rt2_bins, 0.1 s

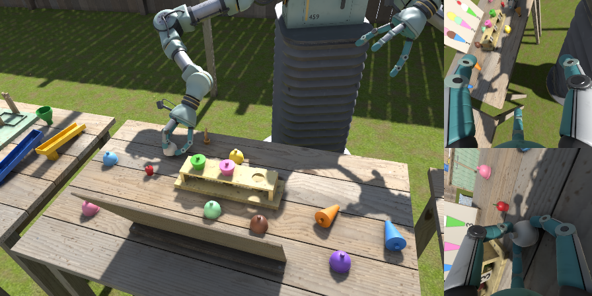R 474 -560 36, 64 -47 -61, -49 36 -79, 40, tips 0 -18 144, 29 15 146, -29 15 146. L 357 96 268, 21 -71 -68, -94 -33 5, 142, tips 0 82 147, 71 -41 147, -71 -41 147. Base. Camera 1276 -305 732, -75 -7 -66, -3 100 -8

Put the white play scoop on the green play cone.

0 133 133 142 128 128 128 210 128 128 128 128 128 128 128 128 128 128 128 128 128 128 128 0 128 128 128 128 128 128 128 128 128 128 128 128
